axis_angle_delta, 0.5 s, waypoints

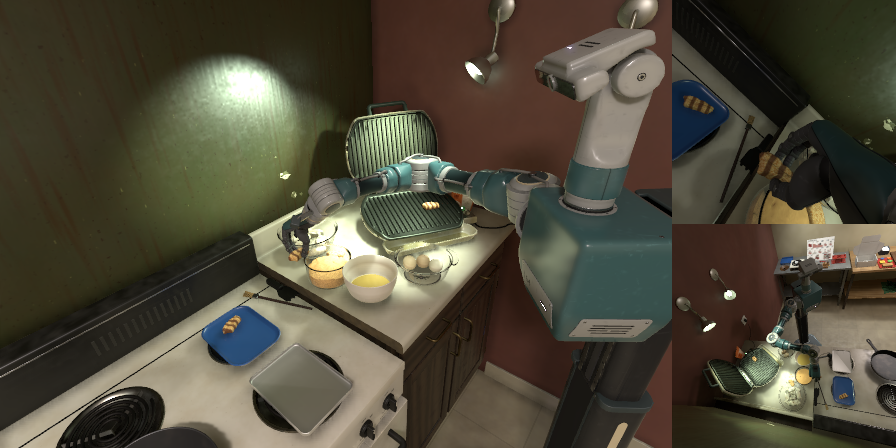R 623 -290 151, 2 -4 -100, 87 -49 4, 21, tips 15 27 124, 24 64 126, 6 63 126, -10 41 62, -22 40 56. Base. Camera 394 557 714, 11 -87 -49, -99 -9 -7

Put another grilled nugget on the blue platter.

position: 10.6 10.6 -2.8; rotation: 0.13 0.08 0.99 10.9; gripper: 0.6; thumb: 0.0 0.6 -0.1; index: 0.0 -0.2 -0.1; middle: 0.0 -0.3 -0.1; ring: 0.0 0.0 -0.1; little: 0.0 0.0 0.0
base: 0.0 0.0 0.0
